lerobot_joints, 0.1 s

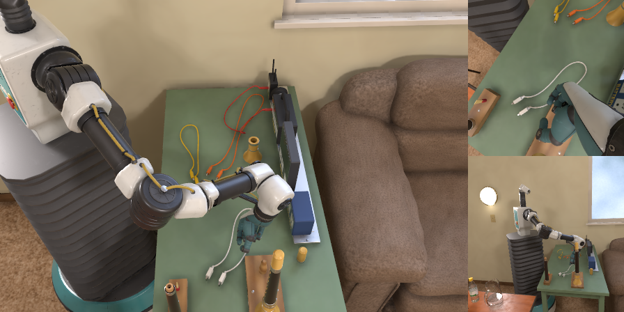R joints -18 72 88 81 -88 -50, 192 -580 847, -64 -31 -71, 37 68 -63, 18, tips 17 24 106, 17 70 108, 6 43 74, -10 40 66, -22 39 59. Torso joints 380. Base. Camera -209 -996 1922, 43 48 -76, 76 -65 1
{"j1.pos": -17.7, "j2.pos": 72.2, "j3.pos": 88.0, "j4.pos": 81.3, "j5.pos": -87.7, "j6.pos": -49.9, "grip.pos": 18, "thumb_x.pos": 16.6, "thumb_y.pos": 24.1, "thumb_z.pos": 106.2, "index_x.pos": 17.0, "index_y.pos": 69.9, "index_z.pos": 107.6, "middle_x.pos": 6.2, "middle_y.pos": 43.5, "middle_z.pos": 74.0, "ring_x.pos": -10.5, "ring_y.pos": 40.3, "ring_z.pos": 65.8, "little_x.pos": -21.6, "little_y.pos": 38.6, "little_z.pos": 59.3, "t1.pos": 379.8, "forward.pos": 0.0, "left.pos": 0.0, "turn_left.pos": 0.0}

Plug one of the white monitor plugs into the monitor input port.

{"j1.pos": -21.1, "j2.pos": 74.0, "j3.pos": 88.7, "j4.pos": 88.1, "j5.pos": -87.6, "j6.pos": -65.6, "grip.pos": 18, "thumb_x.pos": 16.7, "thumb_y.pos": 23.9, "thumb_z.pos": 106.2, "index_x.pos": 17.0, "index_y.pos": 70.2, "index_z.pos": 107.6, "middle_x.pos": 6.3, "middle_y.pos": 43.6, "middle_z.pos": 73.8, "ring_x.pos": -10.6, "ring_y.pos": 40.4, "ring_z.pos": 66.0, "little_x.pos": -21.3, "little_y.pos": 38.6, "little_z.pos": 59.3, "t1.pos": 379.8, "forward.pos": 0.0, "left.pos": 0.0, "turn_left.pos": 0.0}
